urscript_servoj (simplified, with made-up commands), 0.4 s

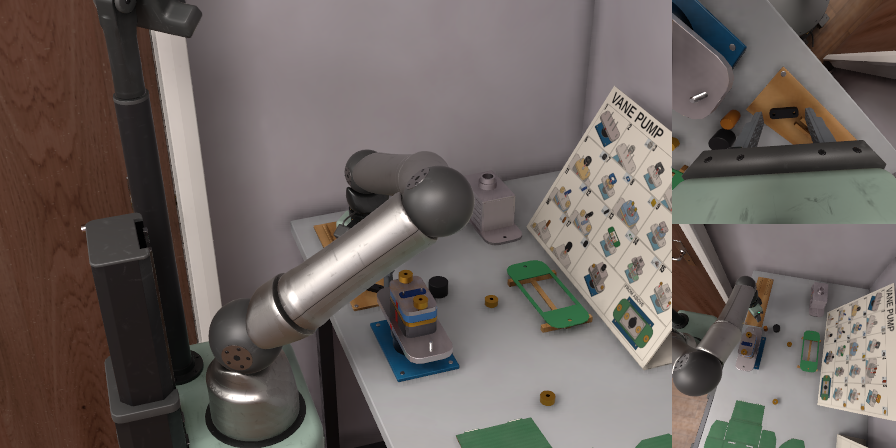R joints 27 50 90 131 -58 66 49, 312 238 898, 0 0 -100, -74 67 0, 60. Torso joints 461. Base. Camera -107 -1229 1993, 20 82 -54, 96 -27 -5
servoj([0.4666, 0.8774, 1.5674, 2.2778, -1.0084, 1.1451, 0.8473])
rq_move(115)
set_torso([0.461])
set_base([0.000, 0.000, 0.0000])

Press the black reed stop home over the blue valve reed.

servoj([0.4389, 0.8994, 1.5168, 2.2945, -1.0598, 1.1153, 0.8788])
set_base([0.000, 0.000, 0.0001])
